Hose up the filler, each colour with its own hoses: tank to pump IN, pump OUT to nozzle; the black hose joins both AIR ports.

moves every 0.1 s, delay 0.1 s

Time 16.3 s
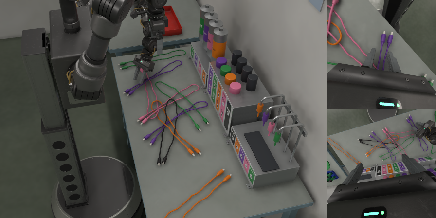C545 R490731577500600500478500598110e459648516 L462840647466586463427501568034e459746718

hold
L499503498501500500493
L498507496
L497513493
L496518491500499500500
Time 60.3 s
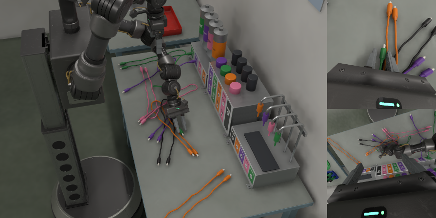C545 R490731578500600500478500598110e459648516 L519852567524579443408499460026e484773660

hold
hold
L504506502501499499500
hold
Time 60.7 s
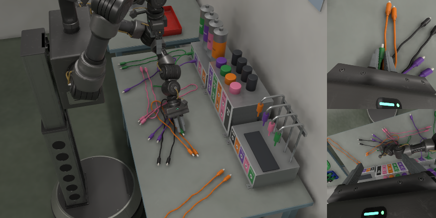C545 R490731577500600500478500598110e459648516 L519852566524579443408499460015e484773660

hold
hold
hold
L502501501
L501497502502499498500
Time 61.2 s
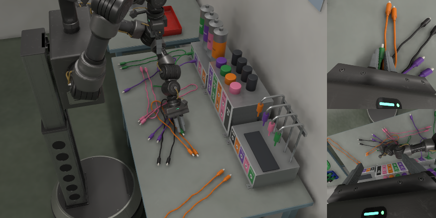C545 R490731577500600500478500598110e459648516 L519852566524579443408499460015e484773661

L506496504502497499500
L512496507501494500500
L518497510500491500500
L521499512500490499500
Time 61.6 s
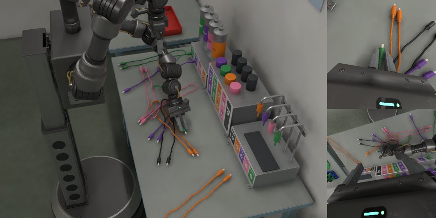C545 R490731577500600500478500598110e459648516 L524850569529579447412501453015e484772661

L520501512500491499500
L516502509500493500500
L509503505500496500500
L503503502500498500510
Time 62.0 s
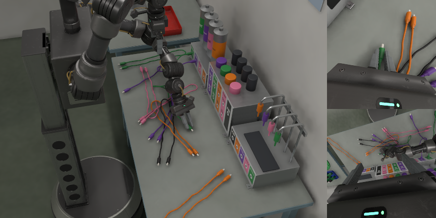C545 R491731577500600500478500598110e459648516 L530851572535579450417501444015e484772661

L500503500500500500507
L500503500500500500500
L500504500
L500504500
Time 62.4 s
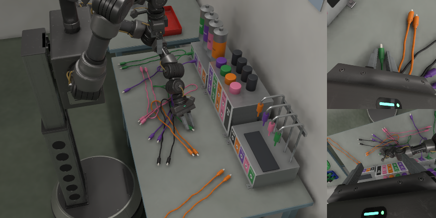C545 R490731577500600500478500598110e459648516 L530852573535579450417501444022e483773661

L499503500
hold
L499501500
L499501500500500500478
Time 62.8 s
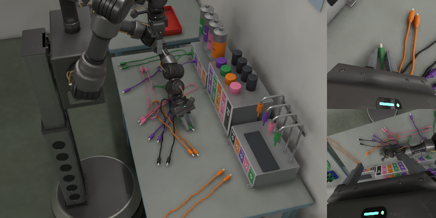C545 R490731577500600500478500598110e459648516 L530853573535579450417501444022e483773661

hold
hold
hold
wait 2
L500493501
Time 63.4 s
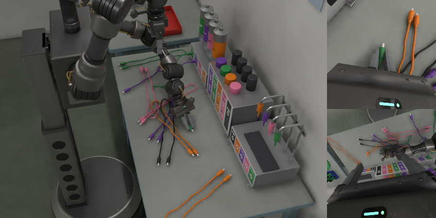C545 R490731577500600500478500598110e459648516 L530853572535579450417501444015e483774661

L500483502500499501500
L502469506499495501500
L504461513500489501500
L506462522500481500500
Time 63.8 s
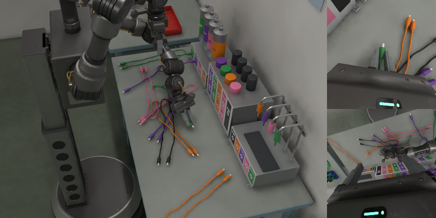C545 R490731577500600500478500598110e459648516 L531843575538579452421500438015e485768665

L509469530500475500500
L510477533500472500500
L511480534500471500500
L510484533500471500500
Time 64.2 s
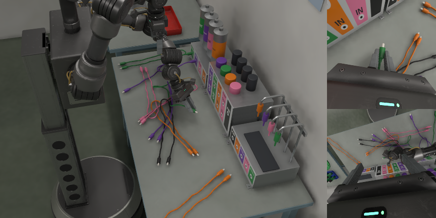C545 R490731578500600500478500598110e459648516 L534833586551579466445500417015e485764670

L510488533501471500500e504492495
L510493533501471500500
L510496533501471500500
L511501534501471500500
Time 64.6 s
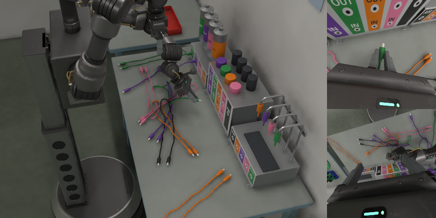C545 R490731577500600500478500598110e459648516 L538828599560579488481500402015e486762669

L513506534501472500500e504499482
L519516530501476500500e503501484
L524523524500483500500
L523527515500491500500
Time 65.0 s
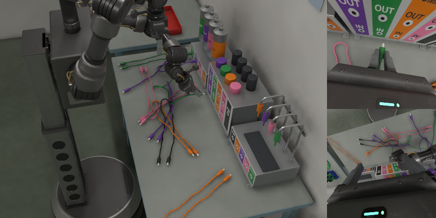C545 R490731577500600500478500598110e459648516 L546833613560579512519500402015e487763662

L519527508
L512521503
L506514501
hold
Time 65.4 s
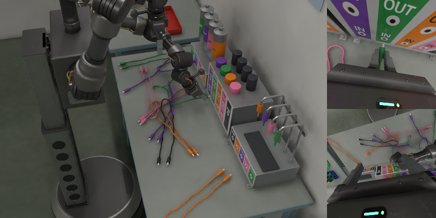C545 R490731578500600500478500598110e459648516 L552842615560579514522500402015e486766661

L500503499500500500500
hold
hold
hold
L503500501
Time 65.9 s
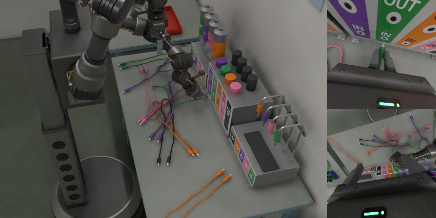C545 R490731577500600500478500598110e459648516 L552842615560579514522500402015e486767661

L506500501
L508500501
L508500501
L508500502
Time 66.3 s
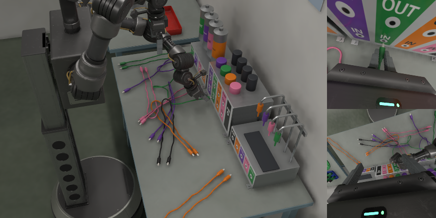C545 R490731577500600500478500598110e459648516 L554843615560579514522500402015e486766660

L508499502
L509499503
L510499504
hold
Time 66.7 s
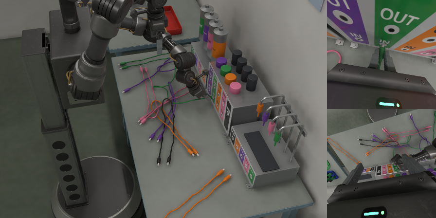C545 R490731577500600500478500598110e459648516 L557842616559579514522500402015e486766659

L507500503
hold
hold
L509500504500500498500
L513500506501500497500
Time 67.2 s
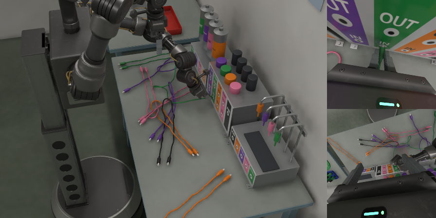C545 R490731577500600500478500598110e459648516 L557842616559579513522500402015e486765659

L516500507501499496500
L518500508501499496500
L518500508501499495500
hold
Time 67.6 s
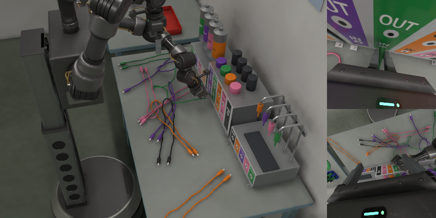C545 R489730577500600500478500598110e459648516 L558842617560579513521500402015e486766659

L510500505500499497500
L506499503500499499500
L502499501500499500500
L498499499500499501500
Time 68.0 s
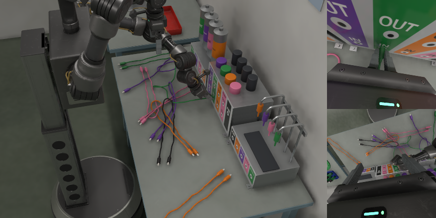C545 R490731577500600500478500598110e459648516 L559843617561578514521500402015e486766659

L498499499
L498500499
hold
hold
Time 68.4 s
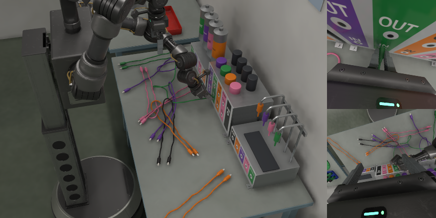C545 R491731578500600500478500598110e459648516 L559843617560578514522501402015e486766659

hold
L500500500
hold
hold
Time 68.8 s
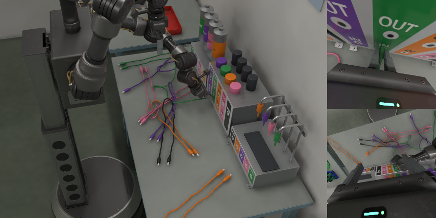C545 R490731578500600500478500598110e459648516 L559843617560578514522501402015e486766658

hold
L499500500500500500515
hold
hold
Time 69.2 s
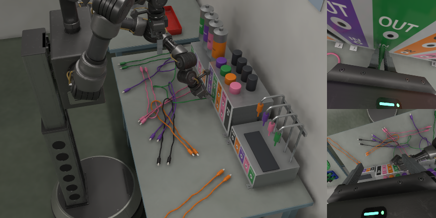C545 R490731577500600500478500598110e459648516 L559843617561578514522501402017e486766659

hold
L499497500
L495493499499500500500
L488485500
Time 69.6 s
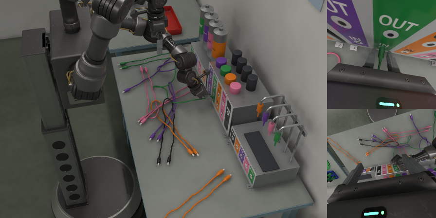C545 R490731577500600500478500598110e459648516 L558842616560578514522501402030e486766659

L479475507499500501500
L471468516500500501504
L468467530500500501500e496483538
L466472539500500501500e496471542
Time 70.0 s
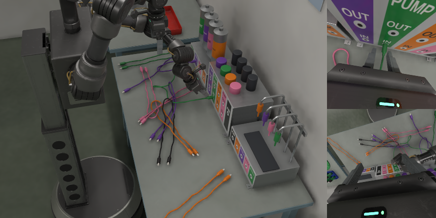C545 R490731577500600500478500598110e459648516 L551834619560579513522500402031e486763666

L465479545500500502500e495460544
L462486547500500503500e492456543
L461490549e488455542
L461491548500499503500e485460540
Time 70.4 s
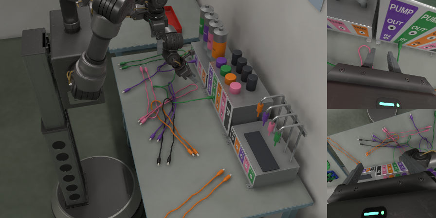C545 R490731578500600500478500598110e459648516 L537824636559580512521500402034e484749684

L461491548500499503500e479471542
L463490545e474482543
Re499501500 L468491540500500502500e472488541
L475491531500500502500
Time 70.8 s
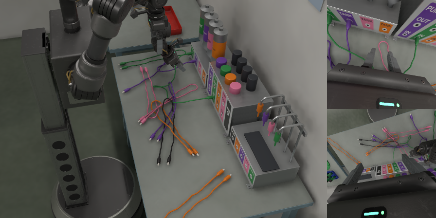C545 R490731577500600500478500598110e459648516 L522820654557581513522500402034e476737700

L483494521
L490495511500500501500
L496498505
hold
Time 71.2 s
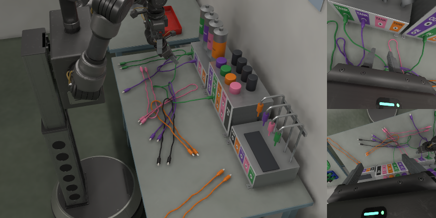C545 R490731578500600500478500598110e459648516 L514818664556582512522500402034e468734710

hold
hold
hold
B500500506
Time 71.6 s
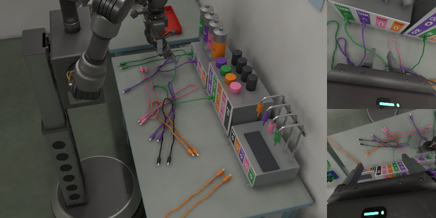C545 R490731578500600500478500598110e459648516 L514817664556582512522500402034e468734711

B500500519
L499500501 B500500536
B500500550
R499500503 L498501503 B500500561
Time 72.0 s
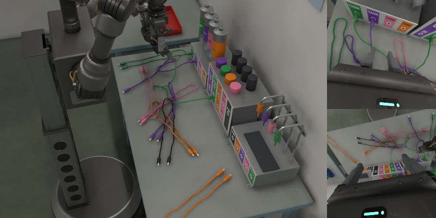C545 R490731586500600500469500595110e465648523 L505817675554582518531500405034e454734717

R499500503 B500500566
R499500501500499500500 B500500570
B500500568
L500499499500499500500 B500500562
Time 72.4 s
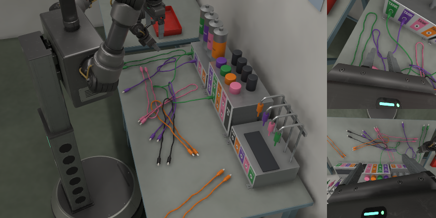C545 R487731605500600500451500587110e473648535 L486818695550582527548500412034e432734725

B500500554
L500499499500500500500 B500500542
B500500527
R501499498 L501500499 B500500512
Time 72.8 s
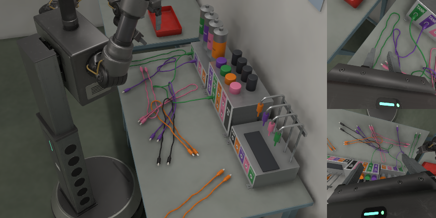C545 R482731619500600500438500579110e480648549 L467817707545582534561499421034e408734730

R502500497500501500500 L502500498
hold
R501500499
L500500501
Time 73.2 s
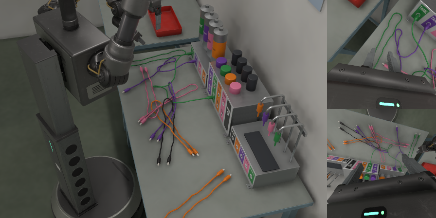C545 R483731619500600500438500579110e480648550 L466817707545582535562500421034e405734730

hold
hold
hold
hold
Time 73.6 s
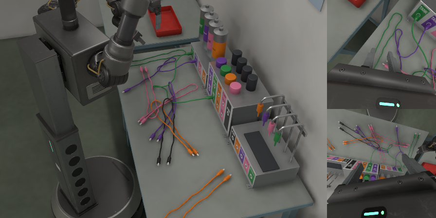C545 R482731619500600500438500579110e480648550 L466818708545582535562500421034e405734730

R500506503499503501460e510505507
R498514508499508502460e520510515
R498528517497516505460
R497540524496522507460
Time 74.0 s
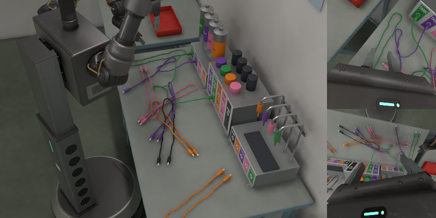C545 R482736622497600498447500585087e487652556 L466817707545582535562500421034e405734730

R496549528496527508460
R496552531497529509461
R495553531498530509500
R495554531499530510500
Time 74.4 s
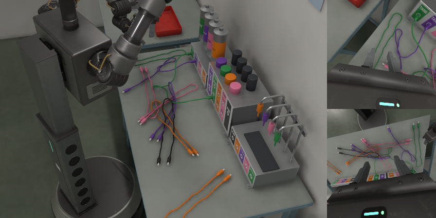C545 R480757634484599497484501599054e501666573 L466818708545582535562500421034e405734730

R495554531501531510500
R495554531502531510500
R495554532503531510500e530550520
R495553532504530510500e526550518
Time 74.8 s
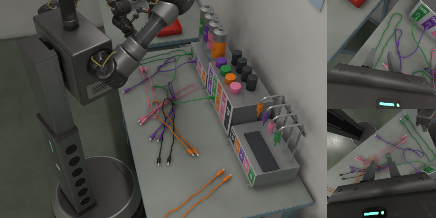C545 R478778647471595507526501597034e514685584 L466818708545582535562500421034e405734730

R495553532505531509500
R496553532506531509500
R496554531506531508500
R496554531507531507500
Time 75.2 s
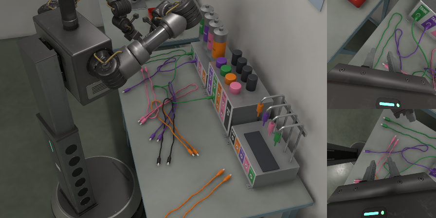C545 R476800660466590527563501577034e523707590 L466818708545582535562500421034e405734730

R496553532508531506500
R496553532509531505500e504558512
R496553532510530505500e497560516
R496553530510529504500
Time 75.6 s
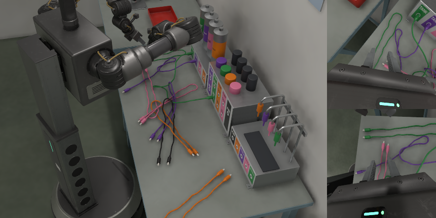C545 R474822672475584549589501545034e524731596 L466818708545582535562500421034e405734730

R498550523508523502500
R498545515506515501500
R500532508503507500500
R501521502
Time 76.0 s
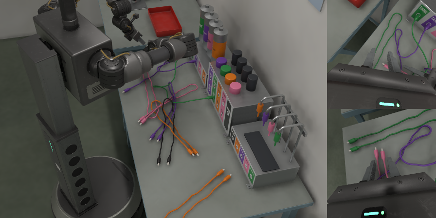C545 R473840679485579559597501523034e521750599 L466818708545582535562500421034e405734730

R501510500501501499500
hold
hold
hold
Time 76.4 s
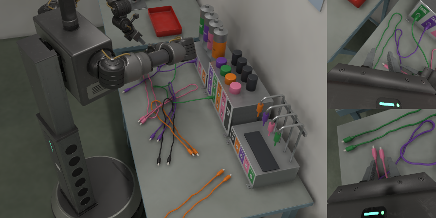C545 R473842679486579560598500522034e520753599 L466818708545582535562500421034e405734730

R502502500500499500494
R503505499
R505511499500499500500
R505515499500499500500
R505516502500499500500
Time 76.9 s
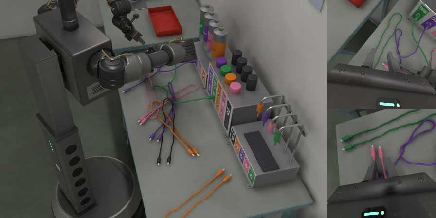C545 R475845679485579560597500523028e520755598 L466818708545582535562500421034e405734730

R502516504500499500500
R500514506
R499510506
R499506505
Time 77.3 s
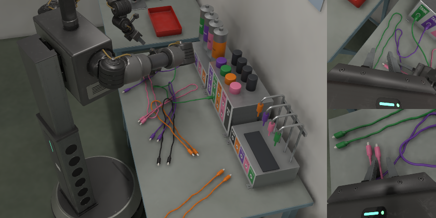C545 R475851681485579560597500525028e518760599 L466818708545582535562500421034e405734730

R498504503
R496502500
R494500499
R494500502
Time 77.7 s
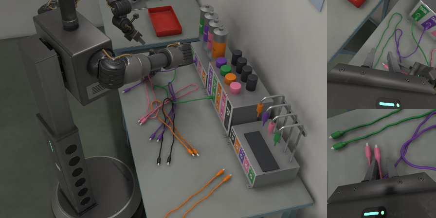C545 R474853682485579560597500524028e517761600 L466818708545582535562500421034e405734730

R495500507e494499507
R496500511e491498511
R496500513e491499510
R497500512
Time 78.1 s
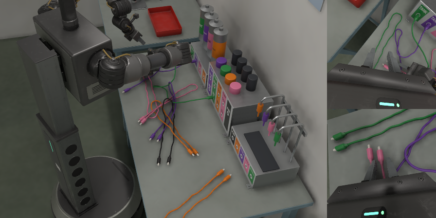C545 R473853684485579560597500524028e515761602 L466817708545582535562500421034e405734730

R497500509
hold
hold
hold
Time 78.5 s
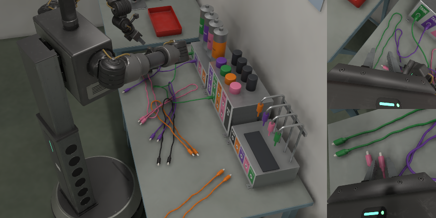C545 R471853688485579560597500524028e513761605 L466818708545582535562500421034e405734730

R501500500500500500472
hold
R500500500
hold
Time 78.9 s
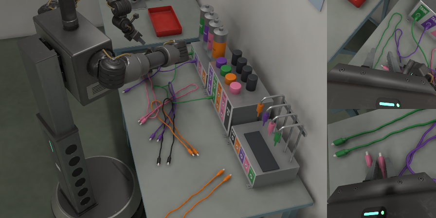C545 R472853688485579560597500524017e513761605 L466818708545582535562500421034e405734730

hold
hold
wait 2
R500492500
R501481499
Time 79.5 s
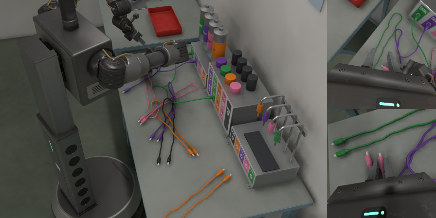C545 R472853688485579559597500524015e513761605 L466818708545582535562500421034e405734730

R506465497500502499500
R513452495501506500500
R525444491501512500500
R535443486501516500500e521455482
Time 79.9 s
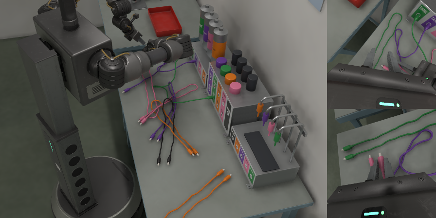C545 R477835686490578561599500516015e519748602 L466818708545582535562500421034e405734730

R539444482501518500500
R539446478501519500500
R539447472500519500500
R538450466500518500500
